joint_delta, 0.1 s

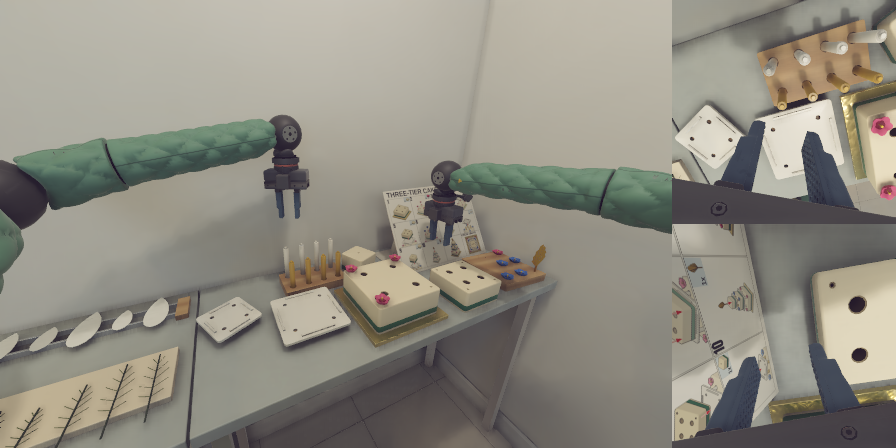R joints 110 38 -108 79 -78 88 -84, 930 -275 134, 3 -5 -100, -84 -54 0, 44. L joints 112 40 -94 94 107 -99 54, 804 186 252, 0 0 -100, -1 -100 0, 34. Torso joints 467. Base. Head 4 20. Camera 157 7 467, 93 7 -35, 8 -100 0

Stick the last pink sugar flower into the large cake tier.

R497506482457488496474500 B500500500
